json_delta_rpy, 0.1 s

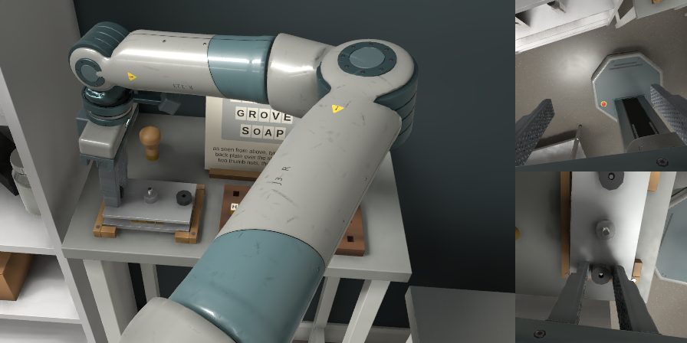R 544 -32 951, -1 8 -100, -100 -8 0, 32. L 331 162 1232, 0 0 -100, 0 -100 0, 128. Camera 6 -332 1611, 69 9 -72, 19 -98 6

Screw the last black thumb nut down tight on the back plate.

{"right": {"position": {"x": 0.4, "y": 0.2, "z": 0.9}, "rotation": {"roll": 0.0, "pitch": 0.0, "yaw": 11.5}}}
